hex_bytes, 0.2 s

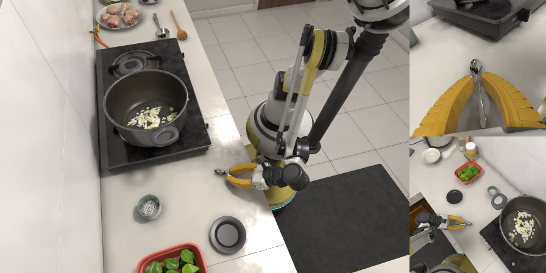R 99 929 473, -75 58 32, 39 0 92, 14. Camera 1782, 0 82 58, 100 0 0

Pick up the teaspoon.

8028007FB800800800EEB
